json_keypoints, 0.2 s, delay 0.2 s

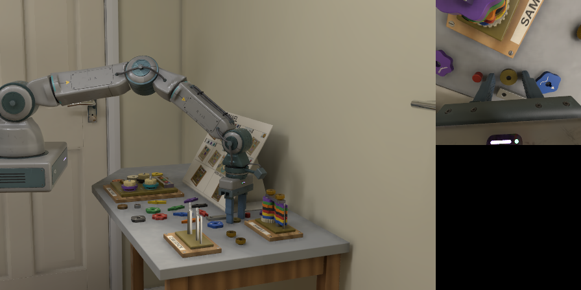R 696 -176 13, 0 0 -100, -68 -73 0, 48. Base. Camera 448 -1768 513, 12 98 -18, 99 -12 1
{"arm": {"points": [696.0, -175.3, 133.1, 719.1, -150.7, 13.0, 672.6, -200.9, 13.3]}, "base": [0.0, 0.0, 0.000]}

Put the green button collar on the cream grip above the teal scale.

{"arm": {"points": [696.0, -175.3, 132.9, 709.7, -161.0, 12.8, 682.1, -190.5, 13.0]}}
